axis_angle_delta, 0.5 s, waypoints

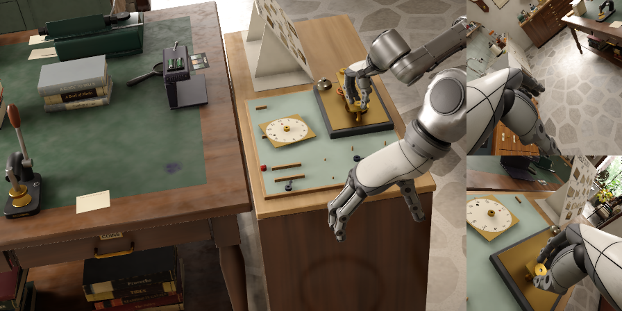R 478 -577 100, 0 0 -100, 40 -91 0, 21, tips 15 30 135, 25 68 135, 6 66 135, -11 46 60. L 633 236 435, 0 0 -100, -100 0 0, 104, tips 9 10 133, 25 -112 135, 6 -113 135, -11 -113 131. Base. Camera 830 1004 1172, 1 -80 -60, -99 9 -13

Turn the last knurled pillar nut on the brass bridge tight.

right position: -0.1 0.0 0.0; rotation: -0.01 0.01 1.00 40.5; gripper: 3.5; thumb: -0.1 -0.6 -0.1; index: 0.0 0.7 0.0; middle: 0.0 1.0 0.1; ring: 0.0 -0.3 0.7
left position: 0.0 0.0 0.0; rotation: -0.87 0.49 -0.03 0.1
base: 0.0 0.0 0.0
